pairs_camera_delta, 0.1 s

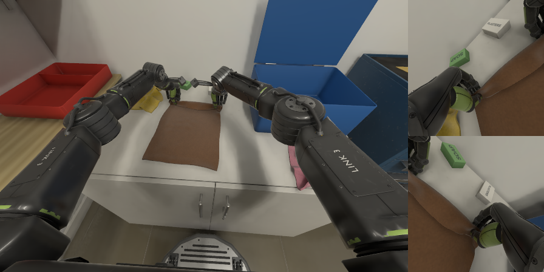R 56 -147 752, 1 67 74, 3 -74 67, 3, tips 16 42 122, 20 61 125, 4 61 125, -13 56 122, -27 57 109. L -143 -171 773, -1 68 74, -27 71 -65, 4, tips 17 -41 122, 22 -60 125, 4 -60 125, -13 -55 122, -27 -56 109. Base. Head 3 49. Camera 486, 0 -66 -75

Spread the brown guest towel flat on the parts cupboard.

R: position x=+1 y=-2 z=-3 rotation rx=+1.4 ry=+0.0 rz=+0.0 grip=-3 thumb thumb_x=+3 thumb_y=+25 thumb_z=-13 index index_x=+0 index_y=-18 index_z=-7 middle middle_x=+0 middle_y=-10 middle_z=-4 ring ring_x=+0 ring_y=-1 ring_z=-1 little little_x=+0 little_y=+0 little_z=+0 | L: position x=-1 y=-2 z=-3 rotation rx=+1.4 ry=+0.0 rz=+0.0 grip=-4 thumb thumb_x=+3 thumb_y=-27 thumb_z=-14 index index_x=-1 index_y=+19 index_z=-7 middle middle_x=+1 middle_y=+9 middle_z=-4 ring ring_x=+0 ring_y=+0 ring_z=+0 little little_x=+0 little_y=+0 little_z=+0 | base forward=+0 left=+0 turn_left=+0.0 | head pan=-0.1 tilt=+0.0
